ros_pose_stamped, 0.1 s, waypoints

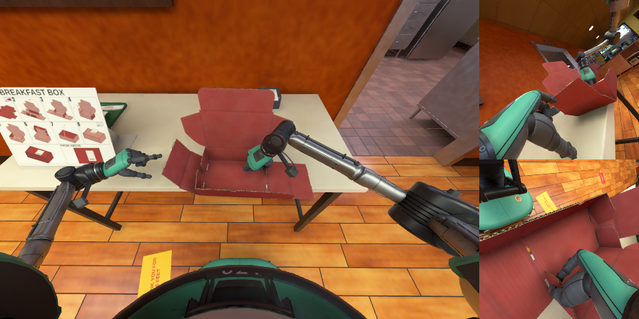R 473 -93 834, 39 -34 -86, -18 89 -43, 26, tips 19 31 124, 18 44 123, 0 100 124, -10 43 56, -22 42 51. L 444 318 874, 32 -69 -65, -28 59 -76, 64, tips 16 5 125, 16 -107 123, 6 -43 73, -10 -39 64, -21 -39 59. Base. Head 0 48. Camera 107 0 1349, 62 0 -79, 0 -100 0
right_pose: {position: {x: 0.4725, y: -0.0932, z: 0.8343}, orientation: {x: -0.130, y: 0.955, z: -0.201, w: 0.175}}
right_gripper: {position: 0.0259}
right_thumb: {thumb_x: 0.0192, thumb_y: 0.0312, thumb_z: 0.1236}
right_index: {index_x: 0.0180, index_y: 0.0443, index_z: 0.1232}
right_middle: {middle_x: 0.0000, middle_y: 0.1000, middle_z: 0.1239}
right_ring: {ring_x: -0.0100, ring_y: 0.0433, ring_z: 0.0558}
right_little: {little_x: -0.0216, little_y: 0.0416, little_z: 0.0507}
left_pose: {position: {x: 0.4441, y: 0.3179, z: 0.8736}, orientation: {x: -0.198, y: 0.886, z: -0.409, w: 0.090}}
left_gripper: {position: 0.0642}
left_thumb: {thumb_x: 0.0160, thumb_y: 0.0046, thumb_z: 0.1252}
left_index: {index_x: 0.0155, index_y: -0.1065, index_z: 0.1234}
left_middle: {middle_x: 0.0062, middle_y: -0.0428, middle_z: 0.0730}
left_ring: {ring_x: -0.0099, ring_y: -0.0387, ring_z: 0.0636}
left_little: {little_x: -0.0214, little_y: -0.0386, little_z: 0.0587}
base: {forward: 0.0000, left: 0.0000, turn_left: 0.000}
head: {pan: 0.001, tilt: 0.836}

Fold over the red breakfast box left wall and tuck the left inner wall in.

right_pose: {position: {x: 0.4688, y: -0.0972, z: 0.8231}, orientation: {x: -0.133, y: 0.953, z: -0.218, w: 0.162}}
right_gripper: {position: 0.0113}
right_thumb: {thumb_x: 0.0193, thumb_y: 0.0596, thumb_z: 0.1116}
right_index: {index_x: 0.0214, index_y: 0.0253, index_z: 0.1130}
right_middle: {middle_x: 0.0024, middle_y: 0.1075, middle_z: 0.1244}
right_ring: {ring_x: -0.0104, ring_y: 0.0428, ring_z: 0.0559}
right_little: {little_x: -0.0210, little_y: 0.0409, little_z: 0.0523}
left_pose: {position: {x: 0.4441, y: 0.3159, z: 0.8736}, orientation: {x: -0.198, y: 0.888, z: -0.405, w: 0.089}}
left_gripper: {position: 0.0645}
left_thumb: {thumb_x: 0.0148, thumb_y: 0.0022, thumb_z: 0.1250}
left_index: {index_x: 0.0145, index_y: -0.1009, index_z: 0.1257}
left_middle: {middle_x: 0.0062, middle_y: -0.0432, middle_z: 0.0743}
left_ring: {ring_x: -0.0098, ring_y: -0.0397, ring_z: 0.0662}
left_little: {little_x: -0.0212, little_y: -0.0389, little_z: 0.0594}
base: {forward: 0.0002, left: -0.0004, turn_left: 0.000}
head: {pan: 0.009, tilt: 0.837}
